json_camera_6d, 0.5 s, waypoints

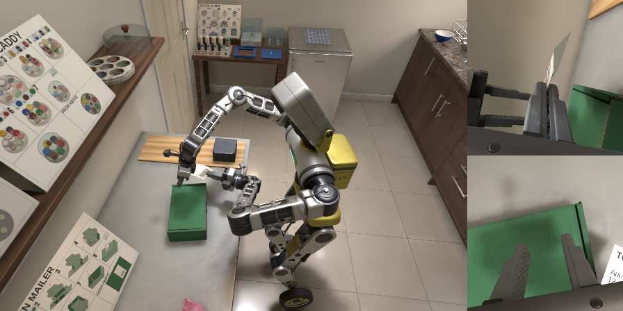R -236 110 1271, -34 68 65, -6 -70 71, 36. L -110 84 1325, -95 -22 23, 0 71 70, 0. Base. Camera 1156, 0 -71 -71
{"right": {"position": [-0.236, 0.110, 1.271], "rotation": [-0.938, -0.203, -0.282, -0.060, -0.704, 0.707], "gripper": 0.036}, "left": {"position": [-0.110, 0.084, 1.325], "rotation": [0.321, -0.668, 0.671, 0.002, 0.709, 0.705], "gripper": 0.000}, "base": [0.000, 0.000, 0.000]}

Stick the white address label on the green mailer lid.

{"right": {"position": [-0.236, 0.110, 1.271], "rotation": [-0.938, -0.203, -0.282, -0.060, -0.704, 0.708], "gripper": 0.036}, "left": {"position": [-0.138, 0.144, 1.297], "rotation": [-0.118, -0.701, 0.704, 0.004, 0.708, 0.706], "gripper": 0.003}, "base": [0.000, 0.000, 0.000]}
